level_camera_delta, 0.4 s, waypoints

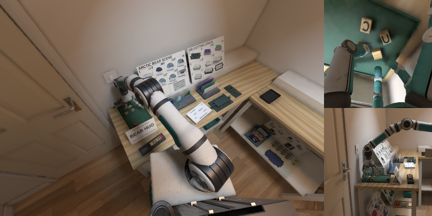R -276 832 604, 1 100 0, -2 0 100, 44, tips 0 -30 146, 112 -37 129, 18 25 147, -17 24 146, -112 -36 130. Base. Camera 1702, 0 83 56, 100 0 0

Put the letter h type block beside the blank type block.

R496501506500503501495t500502499i499500502m499499500r501498499l499500499 B500500500
